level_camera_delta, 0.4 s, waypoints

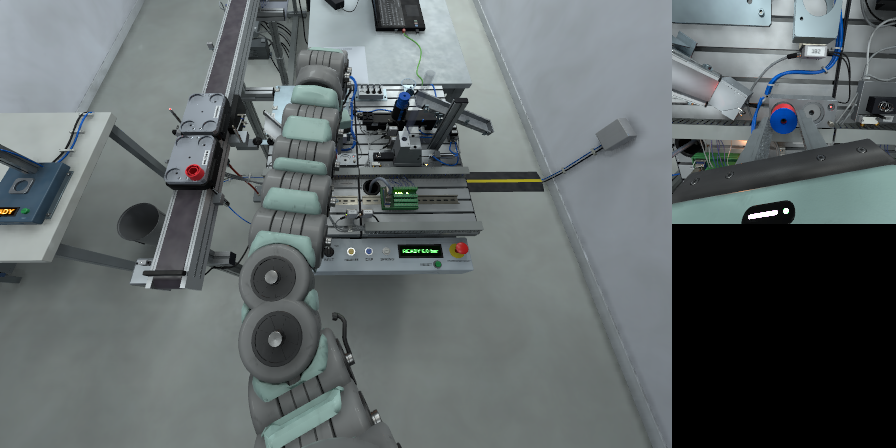R -15 631 514, 0 100 1, 96 0 27, 39. Base. Camera 1495, 0 93 36, 100 0 0

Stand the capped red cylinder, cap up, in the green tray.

R498428497500500500490 B500500500
